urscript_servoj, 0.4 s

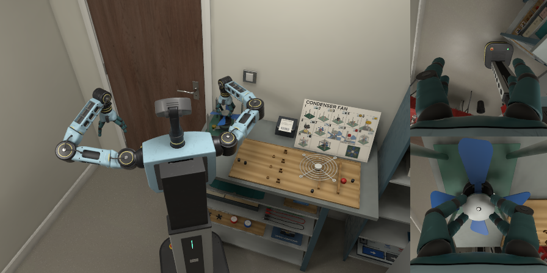R joints 100 51 -101 75 -83 88 -36, 552 -340 146, -1 -1 -100, -51 -86 1, 37, tips 19 -26 131, 19 27 131, -19 27 131, -19 -27 131. L joints 126 80 -92 121 -65 115 -43, 339 322 313, 0 0 -100, 0 -100 0, 112, tips 19 66 131, 19 -66 131, -19 -66 131, -19 66 131. Torso joints 731. Base. Camera -1017 34 1457, 72 -11 -69, -18 -98 -4
servoj([1.7396, 0.8947, -1.7712, 1.3150, -1.4562, 1.5429, -0.6331]) # right
rq_move(170) # right
set_thumb([0.019, -0.026, 0.131]) # right
set_index([0.019, 0.027, 0.131]) # right
set_middle([-0.019, 0.027, 0.131]) # right
set_ring([-0.019, -0.027, 0.131]) # right
servoj([2.2039, 1.3919, -1.5973, 2.1110, -1.1400, 2.0113, -0.7557]) # left
rq_move(0) # left
set_thumb([0.019, 0.066, 0.131]) # left
set_index([0.019, -0.066, 0.131]) # left
set_middle([-0.019, -0.066, 0.131]) # left
set_ring([-0.019, 0.066, 0.131]) # left
set_torso([0.731])
set_base([0.000, 0.000, 0.0000])

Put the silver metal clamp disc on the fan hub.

servoj([1.7203, 0.8944, -1.7754, 1.3146, -1.4627, 1.5210, -0.6331]) # right
rq_move(206) # right
set_thumb([0.018, -0.003, 0.123]) # right
set_index([0.020, -0.009, 0.114]) # right
set_middle([-0.018, -0.010, 0.113]) # right
set_ring([-0.018, 0.008, 0.115]) # right
set_base([0.000, 0.000, 0.0001])
